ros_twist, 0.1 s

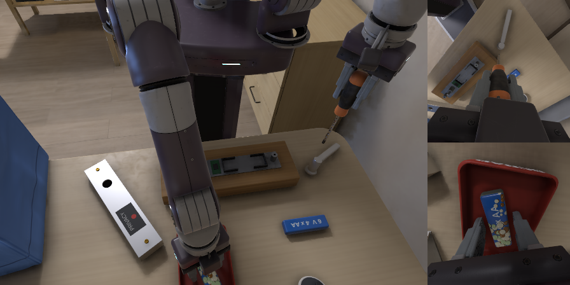R 549 51 21, 12 8 -99, -54 84 0, 47. L 277 303 270, -1 0 -100, 64 76 0, 30. Base. Camera 694 69 621, -62 -4 -79, -9 100 2

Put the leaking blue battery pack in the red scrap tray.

right_twist: {linear: {x: -0.012, y: -0.011, z: 0.091}, angular: {x: 0.00, y: 0.00, z: 0.00}}
right_gripper: {position: 0.047}
left_twist: {linear: {x: 0.000, y: 0.000, z: 0.000}, angular: {x: 0.00, y: 0.00, z: 0.00}}
left_gripper: {position: 0.021}
cmd_vel: {linear: {x: 0.000, y: 0.000}, angular: {z: 0.00}}
